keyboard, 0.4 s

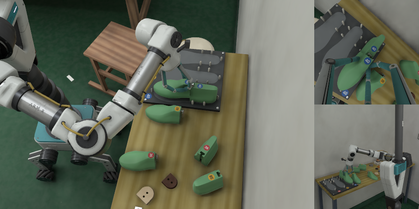R 27 938 632, 34 94 -6, -5 -4 -100, 25, tips 0 -31 198, -2 12 194, -9 11 195. Base. Camera 1025, -7 86 51, 100 8 0

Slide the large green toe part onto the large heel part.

> d1 f17 x15
